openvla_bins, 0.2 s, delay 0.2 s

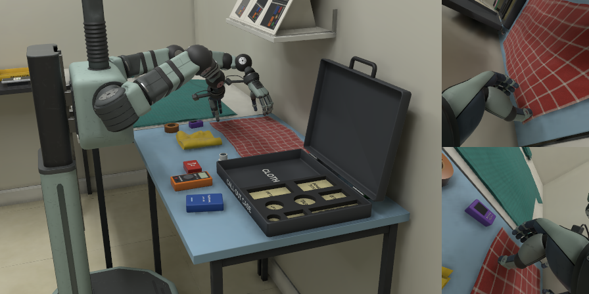R -17 -120 2043, 17 90 41, -16 -38 91, 52, tips 13 7 104, 18 71 105, 3 71 105, -10 72 102. L 156 -144 2094, 15 89 43, -54 -29 79, 51, tips 12 -8 104, 18 -71 105, 3 -71 105, -11 -71 102. Base. Camera 1484, -2 -93 -37

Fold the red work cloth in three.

130 128 130 127 130 127 162 128 128 128 128 128 128 128 128 128 128 128 128 128 129 128 128 128 128 161 128 128 128 128 128 128 128 128 128 128 128 128 128 128 128
